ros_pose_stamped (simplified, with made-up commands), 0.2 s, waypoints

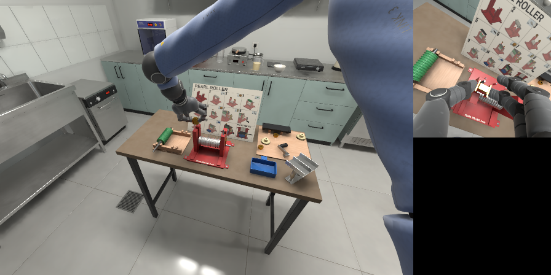R 827 84 211, 55 -21 -81, 7 -95 29, 30, tips 0 -21 177, 15 40 178, -15 22 175. Base. Head 2 39. Camera 142 -1 649, 77 3 -63, 4 -100 0
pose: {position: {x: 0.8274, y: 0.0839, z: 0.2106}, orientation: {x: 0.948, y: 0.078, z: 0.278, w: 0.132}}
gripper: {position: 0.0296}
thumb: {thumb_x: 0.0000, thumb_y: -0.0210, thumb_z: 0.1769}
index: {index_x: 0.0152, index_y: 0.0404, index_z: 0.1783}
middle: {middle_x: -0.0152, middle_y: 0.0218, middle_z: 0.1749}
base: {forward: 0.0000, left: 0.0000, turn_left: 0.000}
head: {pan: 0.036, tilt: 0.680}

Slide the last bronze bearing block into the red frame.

pose: {position: {x: 0.8294, y: 0.0911, z: 0.1962}, orientation: {x: 0.941, y: 0.124, z: 0.256, w: 0.185}}
gripper: {position: 0.0149}
thumb: {thumb_x: 0.0000, thumb_y: -0.0025, thumb_z: 0.1695}
index: {index_x: 0.0152, index_y: 0.0408, index_z: 0.1783}
middle: {middle_x: -0.0152, middle_y: 0.0009, middle_z: 0.1663}
base: {forward: 0.0000, left: -0.0001, turn_left: 0.000}
